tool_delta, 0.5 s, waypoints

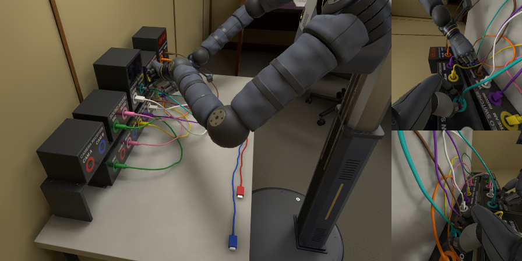R -138 623 1063, -75 65 15, -19 0 -98, 10, tips 16 28 124, 15 64 125, 6 43 74, -10 40 66, -21 39 61. L -176 505 908, -76 64 11, -9 7 -99, 0, tips 14 -37 125, 17 -56 126, 7 -45 63, -10 -43 56, -22 -42 51. Base. Camera 673, 0 61 79, 100 0 0

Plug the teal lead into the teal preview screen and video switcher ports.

R502500503499500499499t498501500i500500500m500500500r500500500l501500499 L496501509498499502501t500482494i502516494m500500501r500500500l500500500 B500500500
